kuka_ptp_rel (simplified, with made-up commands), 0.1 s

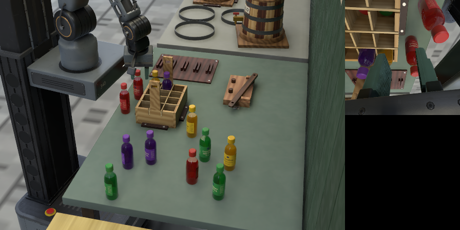R joints 13 6 140 13 41 -138, 324 -33 157, -8 17 -98, -91 -40 0, 37. Torso joints 529. Base. Camera 1018 -1358 993, -33 76 -56, 92 39 -1

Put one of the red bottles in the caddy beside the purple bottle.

PTP_REL {A1 3.37, A2 0.27, A3 0.16, A4 -0.45, A5 1.56, A6 -5.04}
